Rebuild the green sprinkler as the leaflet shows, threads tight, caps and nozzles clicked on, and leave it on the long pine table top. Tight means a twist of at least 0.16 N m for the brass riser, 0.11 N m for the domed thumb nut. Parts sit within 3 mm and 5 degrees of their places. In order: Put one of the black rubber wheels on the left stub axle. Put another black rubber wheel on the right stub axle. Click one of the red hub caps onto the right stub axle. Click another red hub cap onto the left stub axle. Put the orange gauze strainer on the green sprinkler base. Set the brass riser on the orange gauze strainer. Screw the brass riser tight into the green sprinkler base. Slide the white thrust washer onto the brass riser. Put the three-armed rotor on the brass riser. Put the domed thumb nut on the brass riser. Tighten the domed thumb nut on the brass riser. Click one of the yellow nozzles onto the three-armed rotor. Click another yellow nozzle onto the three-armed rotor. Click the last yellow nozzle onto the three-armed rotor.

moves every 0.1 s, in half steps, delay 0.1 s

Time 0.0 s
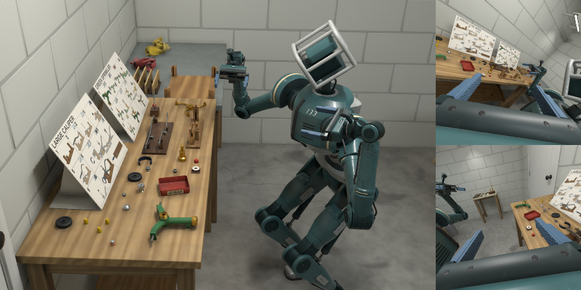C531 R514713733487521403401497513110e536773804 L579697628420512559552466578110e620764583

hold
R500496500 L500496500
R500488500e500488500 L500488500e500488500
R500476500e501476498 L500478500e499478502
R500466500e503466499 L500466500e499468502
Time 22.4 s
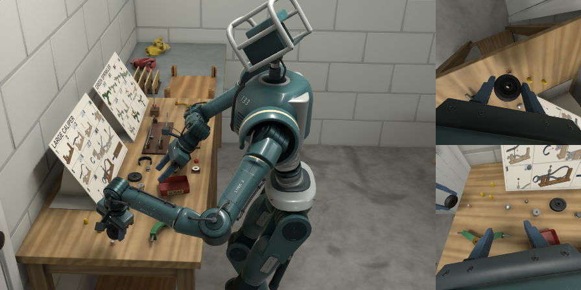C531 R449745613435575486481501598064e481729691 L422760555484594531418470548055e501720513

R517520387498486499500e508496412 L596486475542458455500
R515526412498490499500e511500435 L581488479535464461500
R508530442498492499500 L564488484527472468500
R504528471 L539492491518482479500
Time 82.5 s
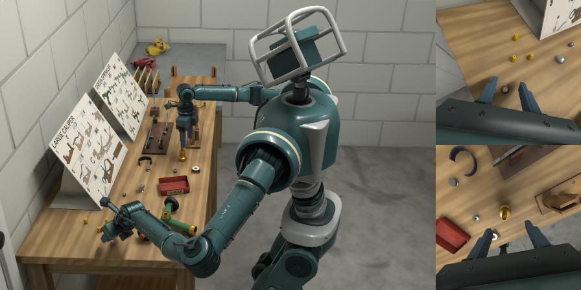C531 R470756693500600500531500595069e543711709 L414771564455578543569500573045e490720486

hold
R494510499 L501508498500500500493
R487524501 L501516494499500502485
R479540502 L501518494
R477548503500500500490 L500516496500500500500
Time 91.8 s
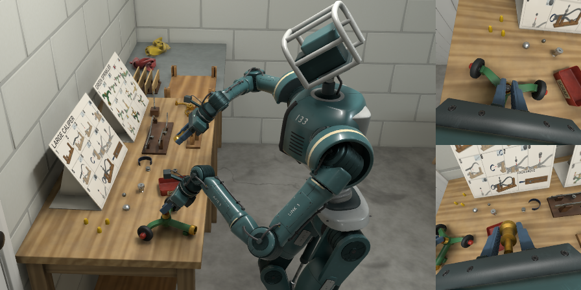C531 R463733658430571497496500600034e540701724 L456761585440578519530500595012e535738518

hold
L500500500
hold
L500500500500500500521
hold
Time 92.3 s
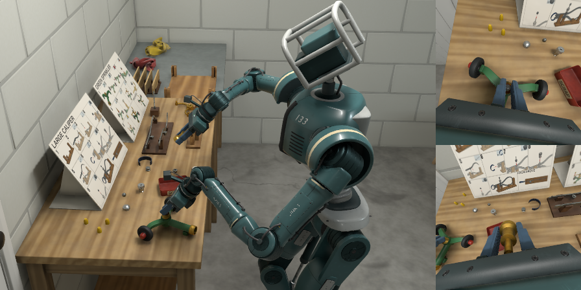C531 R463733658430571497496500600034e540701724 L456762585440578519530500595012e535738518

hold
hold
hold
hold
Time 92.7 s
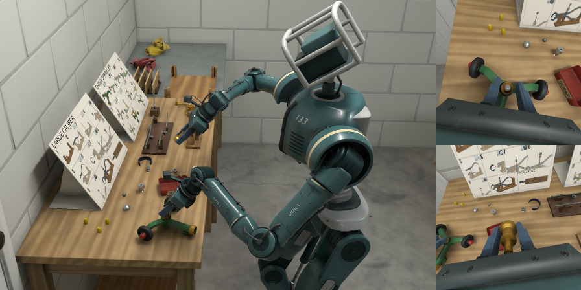C531 R463733658430571497496500600034e540701724 L456762585440578519530500595033e535738518

R501500498
R500502485502498496500 L503492499
R500506470502494490500 L507482499
R502512446505490483500 L513466495
R503518425506486476500 L522456490500502500504
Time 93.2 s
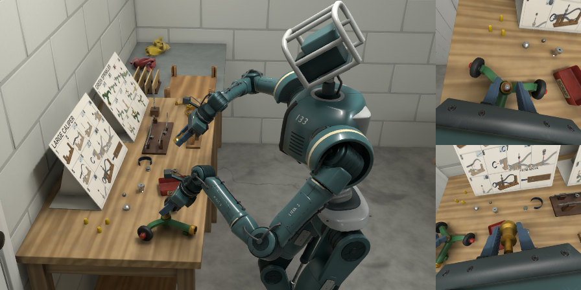C531 R463734655432574496494500600034e536703722 L457760585440578519530500595033e535737518

R502522407508484471500 L535458485502504505500
R501524398510482467500 L549468478504504511510
R503524394510480467500 L563494471506508516500e563522442
R505524395510482467500 L572516466508512521509e590528430
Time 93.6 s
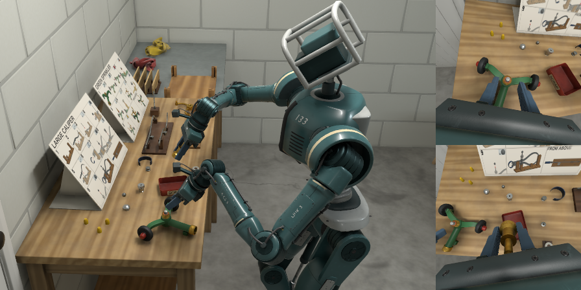C531 R463739635451587494482496598034e519711705 L464752581437575521532500595045e538737511

R506522398508482466500 L572530466510512522500
R504520397508482466500 L564538469510510522504
R503522399510482467500 L547540477506508516500
R503522403509482469500 L530536487504506511500
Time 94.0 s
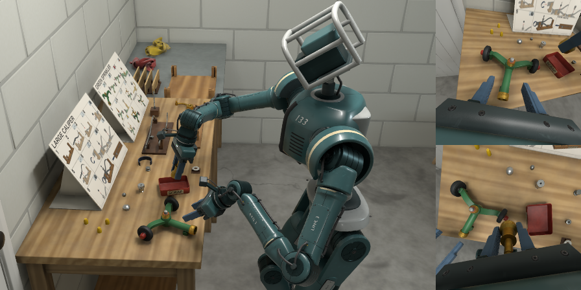C531 R464744612477597495467497594034e504712681 L479757574428562531540500592058e559741496

R502524416505484474500 L515530496
R502528435504488480500 L505520498
R502532461503492488500 L500510500
R501532483 L500504500
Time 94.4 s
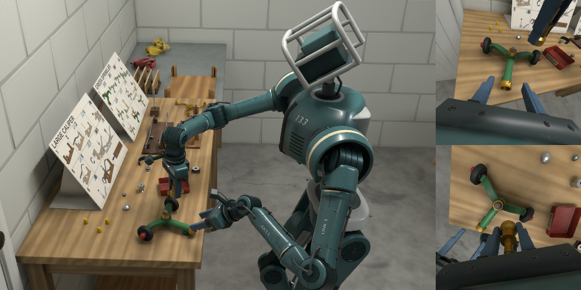C531 R465750593498600499455499589034e499711659 L484764572426557534542500591058e567741492

R501524494499500497500
R499514497
R498506499
hold
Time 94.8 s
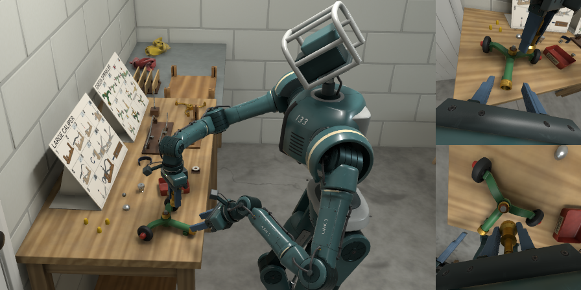C531 R465756590501600500454501589034e500713656 L484764572426558534542500591058e567741492

hold
R479502488 L489506504
R460508478 L479516508500500500496
R464506478 L475526511
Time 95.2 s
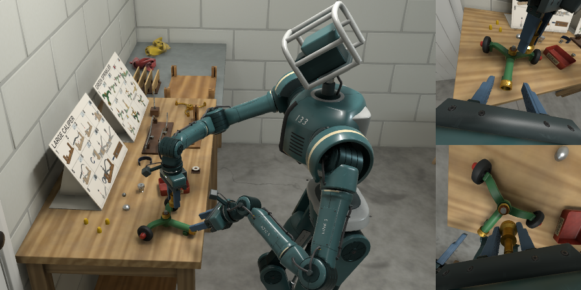C531 R463757590501600500454501589034e500712654 L483765572426558534542500591058e567742493

R476504485 L475534511500500500492
R488510493 L483534508
R496516498 L493530501
R500516500 L500518500
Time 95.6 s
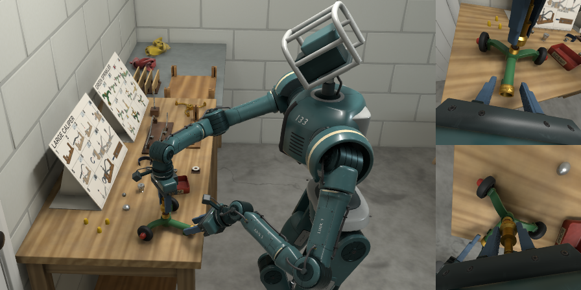C531 R457759586501600500454501589034e500710647 L478772575426558534542500591050e565744497

R500514500 L502508501
R500514500
R500516500
R502518501
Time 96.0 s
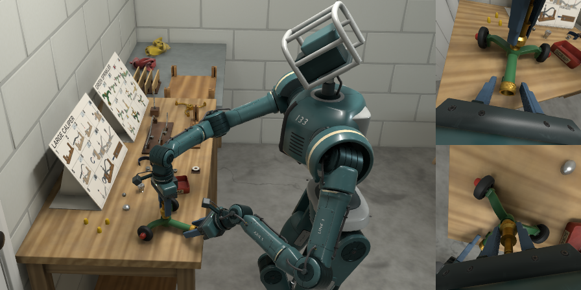C531 R457762586501600500454501589034e500712647 L478774575426558534542500591050e565745497

R502522501502500501500 L498502499500498500470
hold
hold
hold
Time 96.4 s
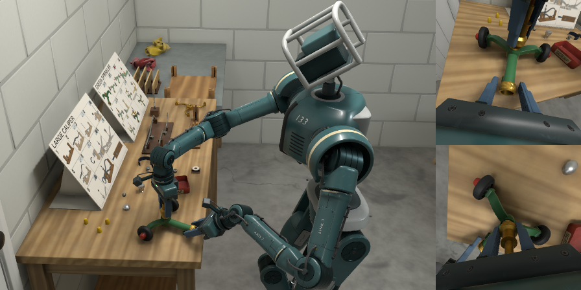C531 R457763586500600499454501589034e500712647 L478774575425558534541500591039e565745498

hold
hold
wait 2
R502504501
R504494502
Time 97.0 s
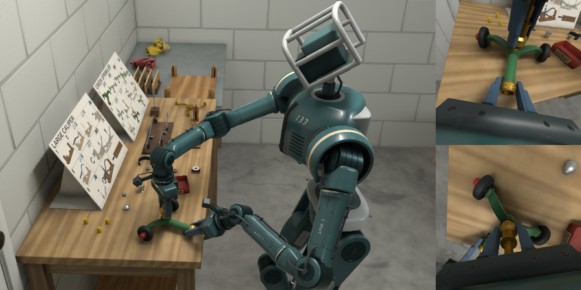C531 R457763586500600499454501589034e500712647 L478774575426558534541500591031e565745498

R516480509
R528468517
R535472520
R534482517
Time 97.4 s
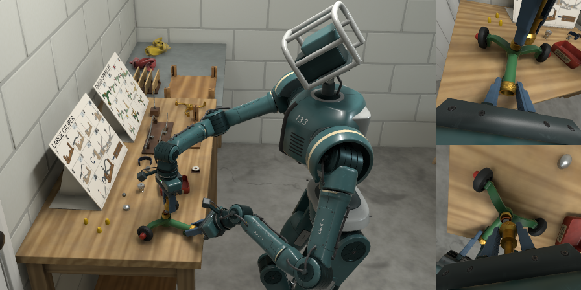C531 R461759588500600500454500589034e500712651 L478774575426558534542500591031e565745497

R521490512
hold
hold
hold
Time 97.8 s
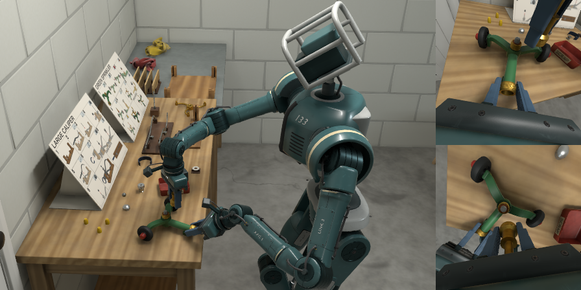C531 R465757590500600500454500589034e500713656 L478774575426558534542500591031e565745497

R478504486
R457508474
R460506476
R472504483
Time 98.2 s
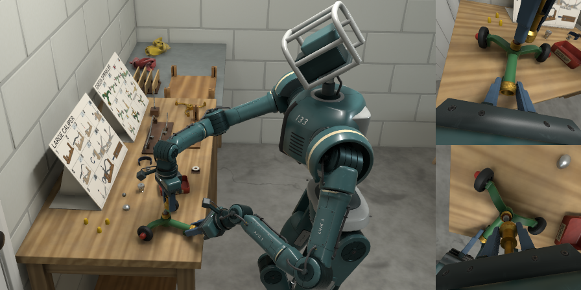C531 R459758587501600500454500589034e500712651 L478774575426558534542500591031e565745497

R486510492
R495514498
R500516500
R500514500
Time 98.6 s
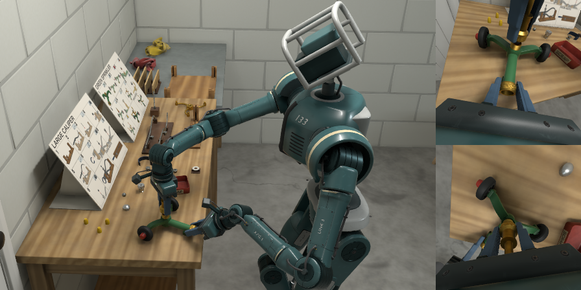C531 R457761586500600500454500589034e500711646 L478774575426558534542500591031e565745497

R500516500
R500516500
R500514500
R500510500
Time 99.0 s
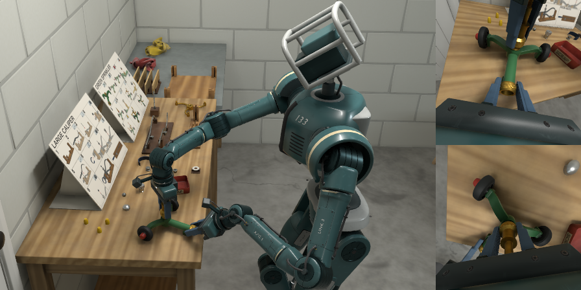C531 R457764586501600500454500589034e501712646 L478774575426558534542500591031e565745498

R500504500
hold
hold
R498504499499544502500
R498504499499588502500
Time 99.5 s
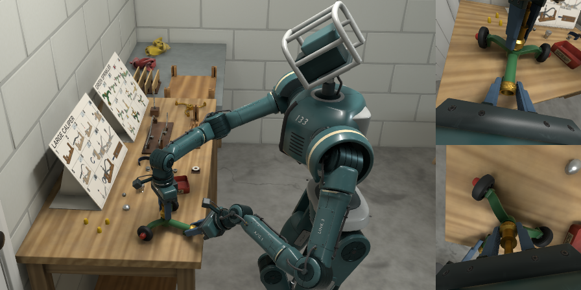C531 R457765586501600500458500591034e501713646 L478774575426558534542500591031e565745498

R498504499500602500500
R498504499500602500500
R498502499500602500500
R498502499502602501500
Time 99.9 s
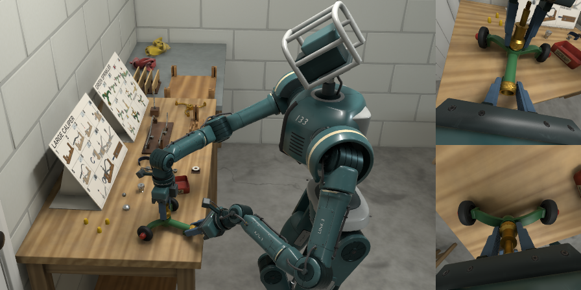C531 R457765586501600500533500595034e502716645 L478774575426558534541500591031e565745498

R498502499502604501500
R498502499501604503500e507510494
R498502499502604501500
R499502497500604500500
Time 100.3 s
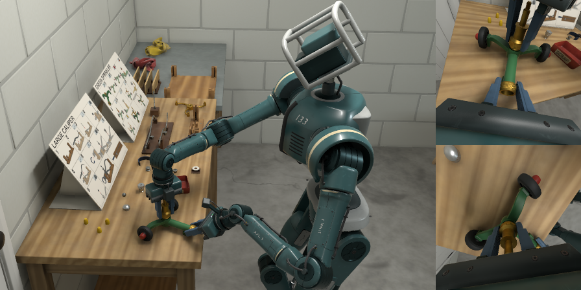C531 R457765586500600500590500544034e504718644 L478774575426558534541500591031e565745498

R499502497499602502500
R497502497500604500500
R497500497500604500500
R497500497499604502500
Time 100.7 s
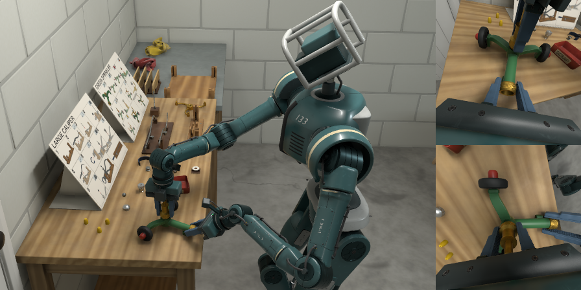C531 R457765586501600500594499467034e506721641 L477774575425558534541500591031e565745498

R497500497499602502500
R496500498501604503500
R496500498501604503500e507508488
R496500498499606502500
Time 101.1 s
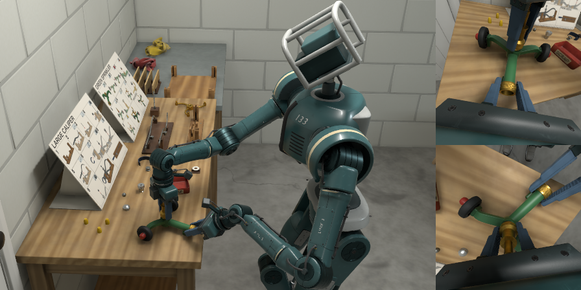C531 R457765586501600500544500410034e508725639 L477774575425558534541500591031e565745498

R496500498499604502500
R496498498501604503500
R496498498502602501500
R496498498502604501500
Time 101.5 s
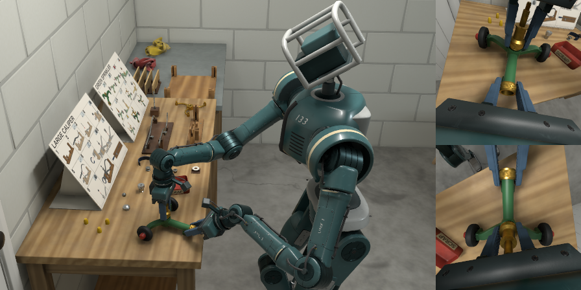C531 R457765586501600500468500405034e511727635 L477774575425558534541500591031e565745498

R496498498501604503500
R496498500501604503500
R496498500500604500500e508504486
R497498501500604500500e502500496
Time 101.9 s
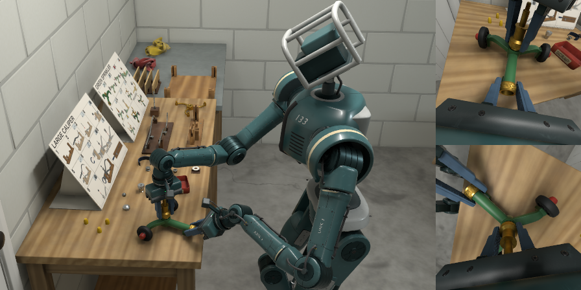C531 R457766586501600500410501456034e514729631 L477774575425558534541500591031e565745498

R497496501502604501500
R497496501502598501500
R498496499500560500500
R497496501500522500500
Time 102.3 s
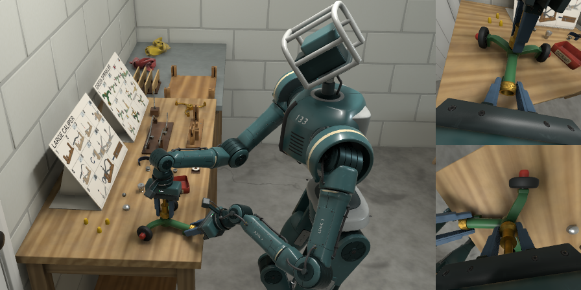C531 R457766586501600500403501526034e516730628 L477774575425557534541500591031e565745498

hold
hold
R498498499500500500515
R498498499500500500512
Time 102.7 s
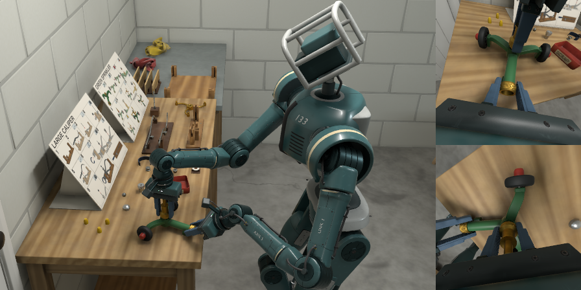C531 R457766586501600500405501530034e516730627 L477774575425558534541500591031e565745498

hold
hold
R500500500500476500500
R500500500500434500500
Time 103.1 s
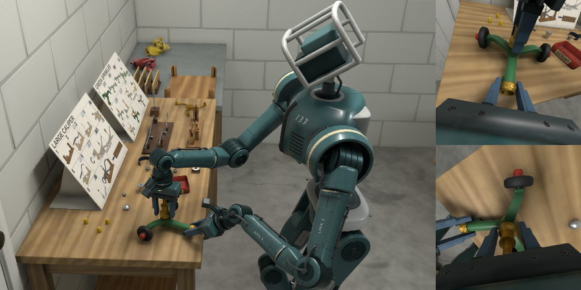C531 R457765585501600500404501528046e516730627 L477774575425558534541500591031e565745498

R502500501500406500500e484496526
R502500501500396500500
R500500500500394500500
R500500500498396499500
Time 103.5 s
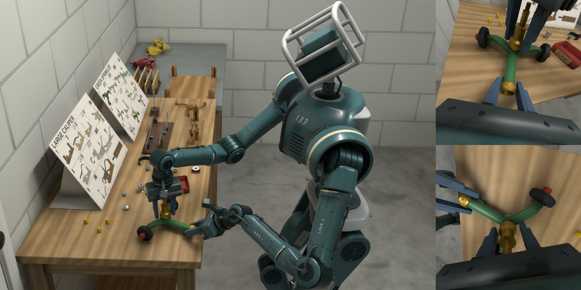C531 R457766585500600500409500458046e513729632 L477774575425558534541500591031e565745498

R499500502498396499500
R500500500500396500500
R500500500500396500500
R500500500500396500500
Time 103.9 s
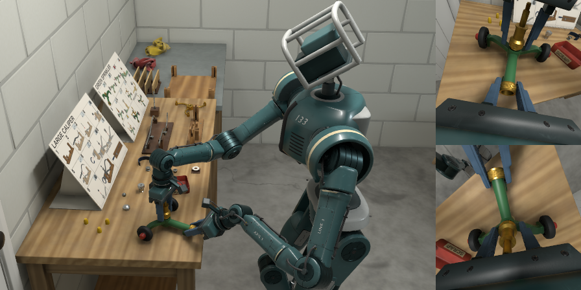C531 R457765585500600500467500405046e510727636 L477774575425558534541500591031e565745498

R502500501500396500500
R501498498498394499500
R500500500499396497500e484480517
R502500501501396498500
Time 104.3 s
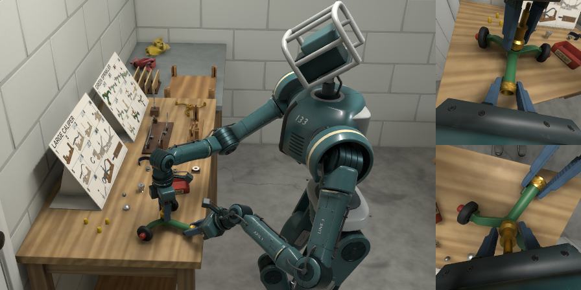C531 R457765585500600500546500411046e508724639 L477774575425558534541500591031e565745498

R500500500500396500500
R500500500500396500500
R500500500500396500500
R500500500498396499500
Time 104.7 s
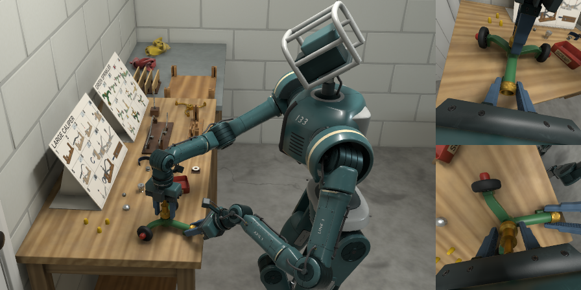C531 R457766586500600500596500471046e505720642 L477774575425558534541500591031e565745498

R500500500498396499500
R500500500500396500500
R500498500500396500500
R500500500500396500500
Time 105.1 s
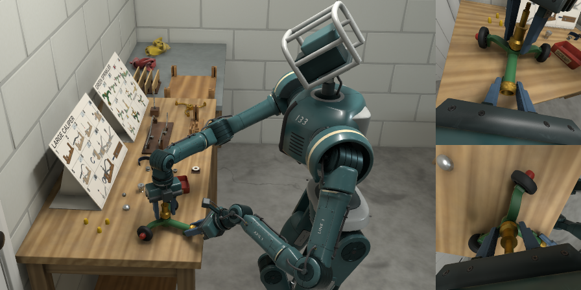C531 R457765585500600500587500549046e503718644 L477774575425558534541500591031e565745498

R502502501498396499500
R502500501498394499500
R500498500500394500500
R500500500500396500500
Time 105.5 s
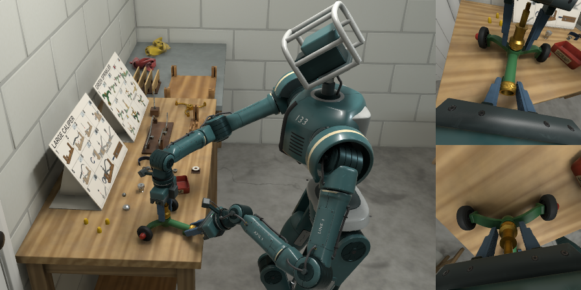C531 R457765586500600500525500597046e502715646 L477774575425558534541500591031e565745498

R499500502500420500500
R500500500500462500500
hold
hold
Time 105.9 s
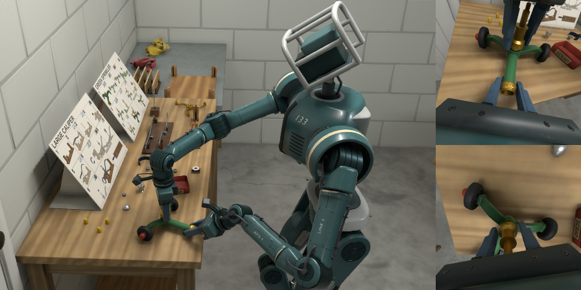C531 R457765586500600500478500598046e501713646 L477774575425558534541500591031e565745498

R500500500500500500479
hold
hold
hold
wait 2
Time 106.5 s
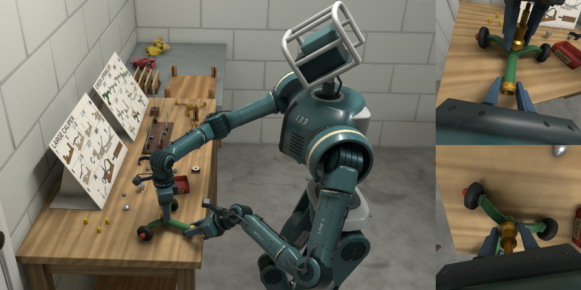C531 R457765586500600500478500598038e501713646 L477774575425558534541500591031e565745498

hold
hold
R500500500500524500500
R500500500500568500500
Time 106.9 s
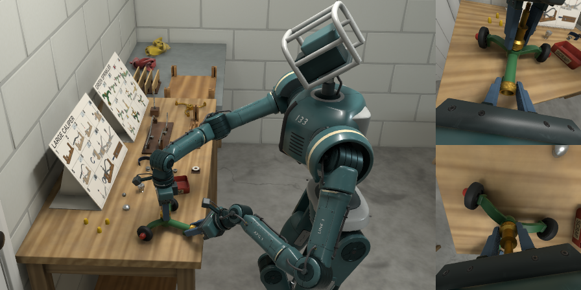C531 R457765585500600500481500598034e501713646 L477774575425558534541500591031e565745498

R500498500500596500500e503506499
R500498500500602500500
R500498500500602500500
R500498500500604500500
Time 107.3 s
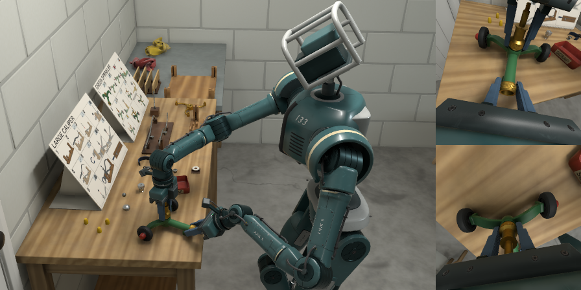C531 R457766586501600500549500587034e502715645 L477774575425558534541500591031e565745498

R500498500502604501500
R498498499502606501500
R498498499499604502500
R498498499501604503500
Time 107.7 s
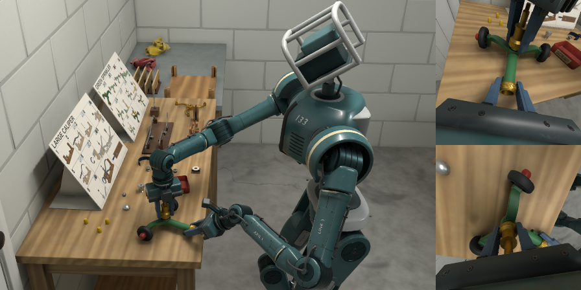C531 R457766586501600500597499525034e503718644 L477774575425558534541500591031e565745498

R498498499502606501500
R498496499500604500500
R498496499499602502500e507508494
R498496499501604503500
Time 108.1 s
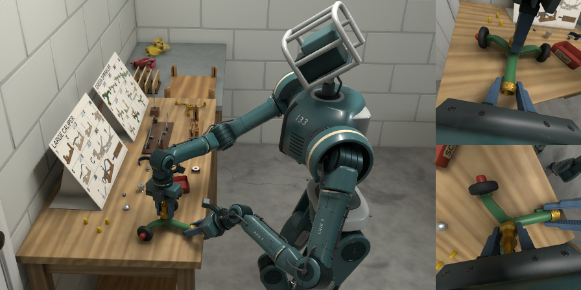C531 R457766586501600500585499448034e506722642 L477774575425558534541500591031e565745498

R498496499502606501500
R498496499499604502500
R498496499501604503500
R496496498502604501500
